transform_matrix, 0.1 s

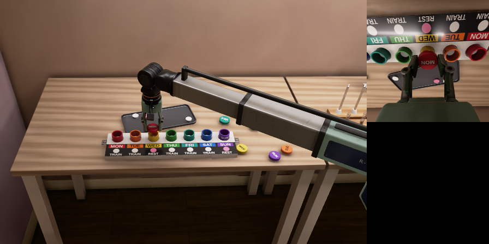R 797 -480 943, 0 0 -100, 100 1 0, 43. Base. Camera 753 573 1842, -5 -77 -64, -100 4 3
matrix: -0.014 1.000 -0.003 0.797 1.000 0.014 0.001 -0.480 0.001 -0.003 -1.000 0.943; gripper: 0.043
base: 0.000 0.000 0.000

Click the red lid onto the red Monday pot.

matrix: -0.015 1.000 0.002 0.873 1.000 0.015 0.000 -0.485 0.000 0.002 -1.000 0.947; gripper: 0.034
